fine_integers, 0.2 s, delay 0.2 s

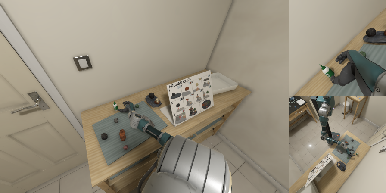R 553 -466 59, 92 11 -38, 12 -99 0, 52, tips 15 13 124, 23 80 126, 6 80 125, -10 40 66, -22 39 60. Base. Head -57 41. Camera 97 -76 671, 41 -63 -66, -84 -54 0
55321,-46572,5942,-25512,-1622,-17117,5162,1494,1348,12435,2346,7996,12563,612,8023,12510,-987,4038,6612,-2163,3893,5987,0,0,0,-9999,7201

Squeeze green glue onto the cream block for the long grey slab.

58498,-46287,4894,-25538,-1611,-17090,4139,1495,2283,12336,2345,7553,12464,612,7576,12410,-987,4038,6412,-2063,3893,5787,11,-17,-2,-9978,7199
